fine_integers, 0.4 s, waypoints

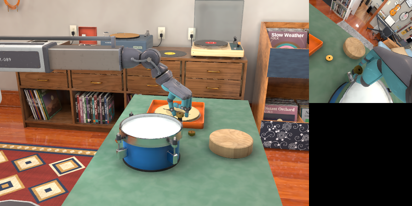R 822 -290 138, -1 0 -100, 87 -49 -1, 13, tips 15 24 122, 15 69 123, 7 36 86, -8 31 78, -18 32 70. Base. Camera 449 -1343 592, 24 91 -35, 97 -25 0
82175,-29017,13770,-27118,-15811,134,1321,1504,2450,12227,1485,6940,12301,656,3602,8634,-847,3108,7823,-1848,3182,7036,0,0,0

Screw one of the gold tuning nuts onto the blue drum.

82137,-28932,13837,-19981,-24216,-54,1194,1504,2550,12227,1466,6864,12318,625,3575,8556,-851,3090,7794,-1800,3207,7014,12,-18,0
